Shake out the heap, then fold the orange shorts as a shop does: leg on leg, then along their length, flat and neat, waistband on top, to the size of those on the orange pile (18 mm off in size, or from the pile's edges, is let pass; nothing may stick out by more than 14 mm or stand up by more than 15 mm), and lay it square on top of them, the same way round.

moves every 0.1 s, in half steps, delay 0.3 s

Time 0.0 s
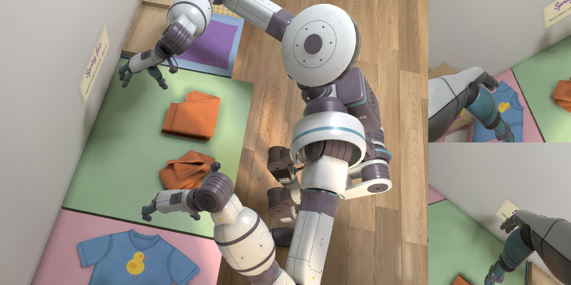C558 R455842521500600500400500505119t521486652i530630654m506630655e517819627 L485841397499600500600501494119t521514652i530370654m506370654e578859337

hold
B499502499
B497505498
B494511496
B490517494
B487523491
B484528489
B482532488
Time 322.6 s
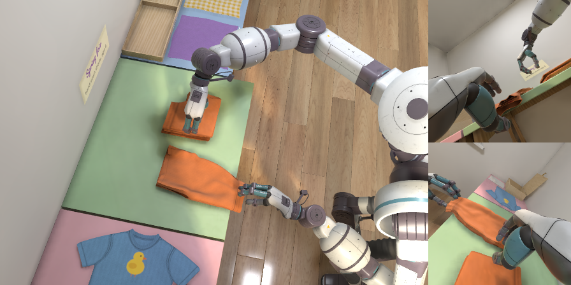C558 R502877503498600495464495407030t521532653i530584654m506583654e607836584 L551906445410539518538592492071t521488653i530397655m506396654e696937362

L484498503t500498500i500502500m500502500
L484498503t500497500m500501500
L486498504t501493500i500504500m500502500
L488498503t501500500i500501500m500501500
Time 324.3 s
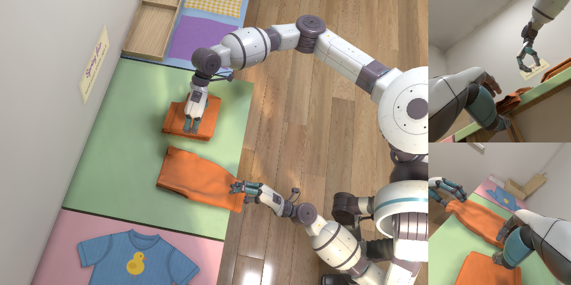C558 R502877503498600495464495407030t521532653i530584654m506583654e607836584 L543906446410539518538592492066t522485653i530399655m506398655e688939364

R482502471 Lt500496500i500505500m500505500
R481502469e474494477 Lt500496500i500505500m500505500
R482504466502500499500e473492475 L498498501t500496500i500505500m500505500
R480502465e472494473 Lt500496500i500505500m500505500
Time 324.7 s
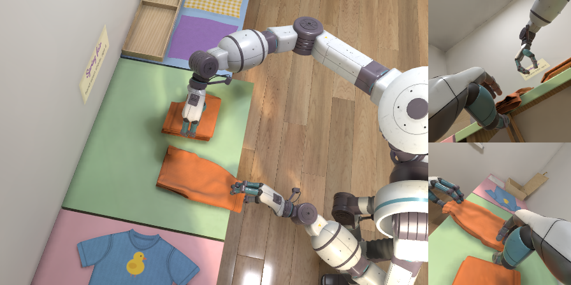C558 R499877499498600496464495407030t521532653i530584654m506583654e604836581 L543905446410539518538592492056t522480653i530405655m506404655e688939364

R480504461502498499500e473498471 L500498500t500496500i500505500m500505500
R478504462 Lt499495500i500505500m500505500
R477506460 Lt499495500i500505500m500505500
R477508460 L500500500t500495500i500505500m500505500
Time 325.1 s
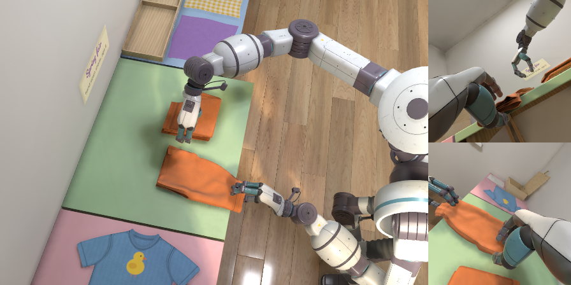C558 R495878492499600497464496407030t521532653i530584654m506583654e599835576 L543905446409539517538592492044t522476654i530411655m506411655e688939364

R478508457503500501500 Lt500495500i500505500m500505500
R476506458 L500498500t500494500i500505500m500505500
R475506454502498499500e471494461 Lt500494500i500505500m500505500
R474508453e469494457 Lt500495500i500506500m500505500
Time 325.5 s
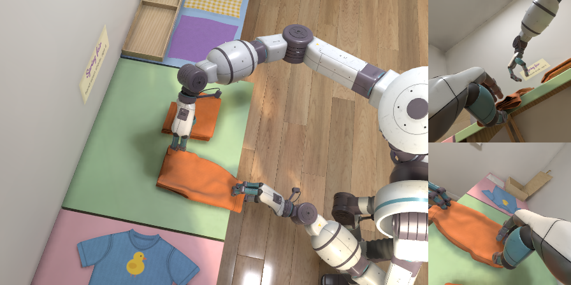C558 R491879484499600497465497406030t521532653i530584654m506583654e593836570 L543905446409539517538592492033t521470654i530418655m506417655e688939364

R474508448 L500498500t500494500i500506500m500505500
R473508446 Lt500494500i500506500m500505500
R474512448501500502500 Lt500494500i500506500m500505500
R473514451503498501500 Lt500494500i500506500m500505500
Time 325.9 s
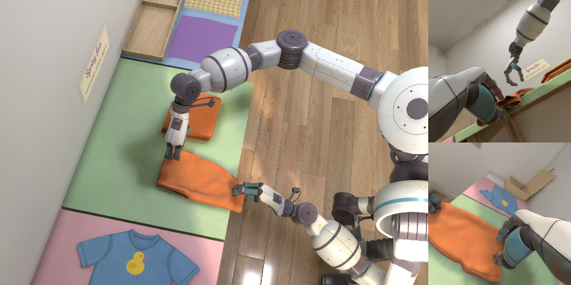C558 R486881475500600498466499406030t521532653i530584654m506583654e586835561 L543905446409539517538592492019t522463654i530424655m506423655e688939364

R476514458 Lt500494500i500506500m500506500
R481514465e481500465 Lt500494499i500507499m500506499
R486516474e489500476 Lt500492499i500508498m500506499
R491516480 Lt500496499i500504499m500506499
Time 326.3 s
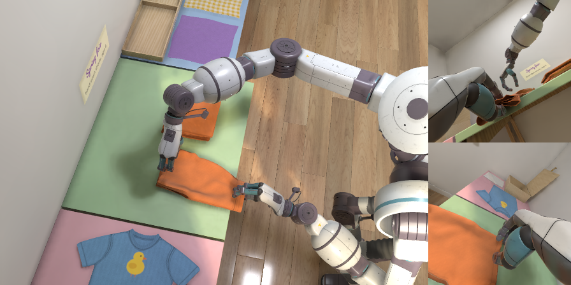C558 R481882466500600499466499406030t521532653i530584654m506583654e581836551 L543904446409539517538592492008t522458654i530430655m506429655e688939364

R495520489 Lm500506500
R498522496 Lt500489497i499509497m500503498
R499526498 Lt502477493i499516494m501506496
R500526500 Lt503466487i498523491m501510494
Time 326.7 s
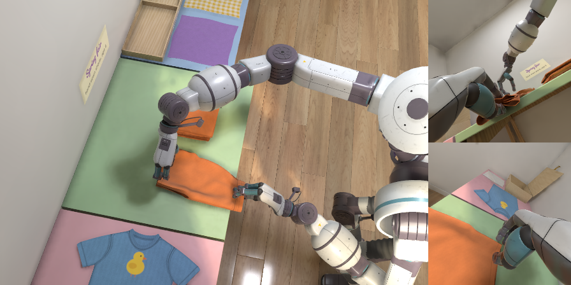C558 R477886459500600500467500406030t521532653i530584654m506583654e577837545 L543904446409539517538592492003t522456655i530432656m506434656e688939364

R500518500 Lt504465485i498525489m501512494
hold
Li492521490
Lt504467486i494523490
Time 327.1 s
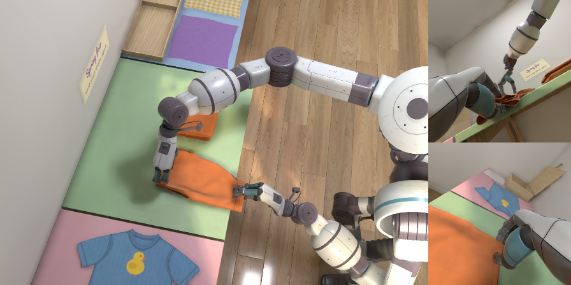C558 R477890458500600499467499406030t521532653i530584654m506583654e577839544 L543904446409539518538592492001t522455654i531433656m506434655e688939364

Li497524489
hold
hold
R499502498502498499500 L500498500
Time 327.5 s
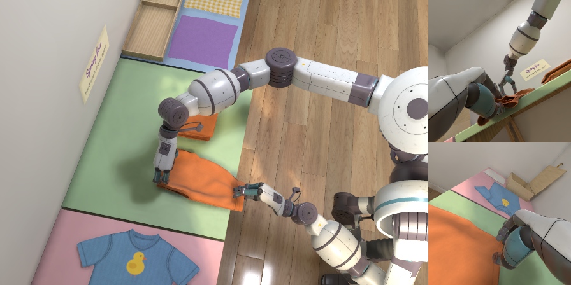C558 R477892458500600499467499406030t521532653i530584654m506583654e577840544 L543904446409539518538592492000t520453654i531434656m506435655e688939364

R500504496 L502496499
R501508493500496500500
R500510496 L502498499
R501514497500496500500
R501516497500496500500
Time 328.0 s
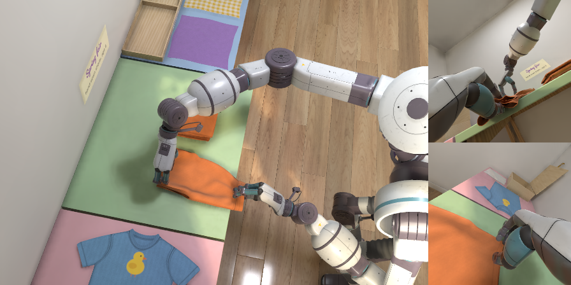C558 R477892458500600500467500405030t521532653i530584654m506583654e577840543 L544904446409539518538592492000t519453654i529433656m506435655e688939364

R501520497
R500520500
R500520500
R500520500e500504500
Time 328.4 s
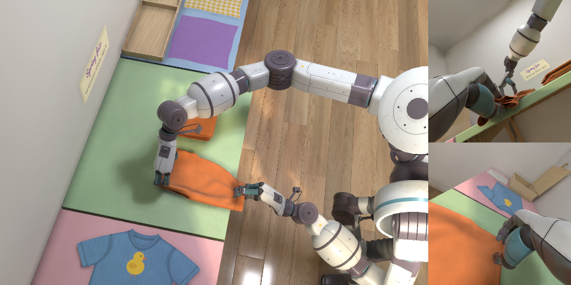C558 R477894457500600500470500405030t521532653i530584654m506583654e577842542 L544904446410539518538592492000t519453654i529433656m506435655e688939364

R500520500
R500518500
R500512500t500501500
Rt500505500i500498500m500499500
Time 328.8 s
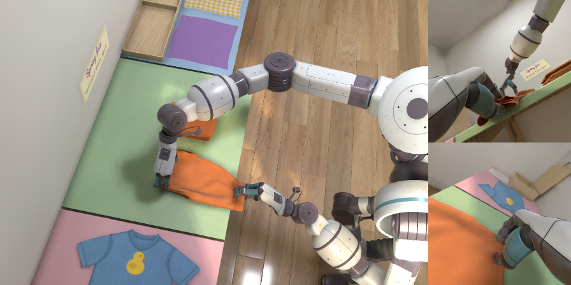C558 R477899457500600500470500405030t521532653i530584654m506583654e577844542 L544904446409539518538592492000t519453654i529433656m506435655e688939364

Rt501508499i499496500m500498500
hold
Rt500504499m500498500
Rt500501500i500499500m500498500
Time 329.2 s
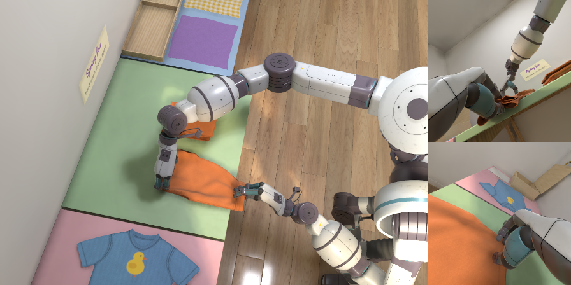C558 R477900457500600500470500405029t521533653i530583654m506583654e577844542 L544903446409539518538592492000t519453654i529433656m506435655e687939364

Rt500499500
hold
Rt500498500
R499502503i500501500
R499492503t500498501
R500482500
R500474500
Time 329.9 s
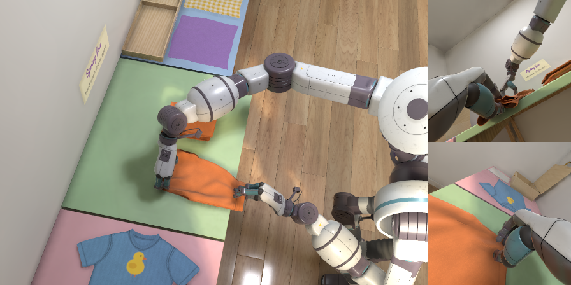C558 R477900456500600500470499404021t522538652i530580654m506580654e577844542 L544903446409539518538592492000t519453654i529433656m506435655e688939364

R504472498
R510472498t500497500i500502500m500504500
R519476493
R529482491t500497500e508486523
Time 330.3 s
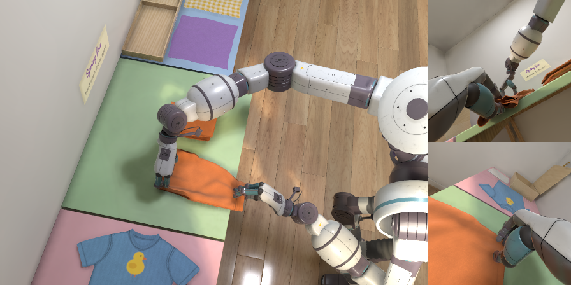C558 R477898457500600500470500405024t522536653i530581654m506579654e577843542 L544904446409539518538592492000t519453654i529433656m506435655e687939364

R536490488e509486524
R534496489e510494522
R529502491
R526506490
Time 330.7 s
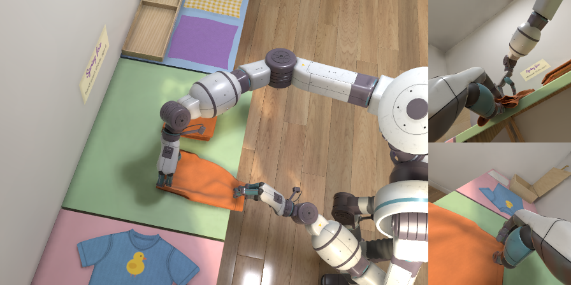C558 R481893456500600500470500405029t521533653i530583654m506583654e578841545 L544904446409539518538592492000t519453654i529433656m506435655e687939364

R521506493
hold
hold
R500502500
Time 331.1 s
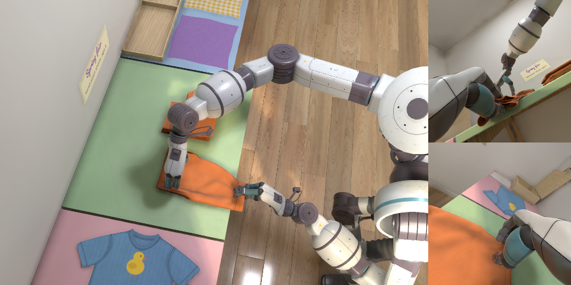C558 R487893453500600500470500405030t521533653i530583654m506583654e580840549 L544904446409539518538592492000t519453654i529433656m506435655e688939364

hold
hold
hold
R500504500
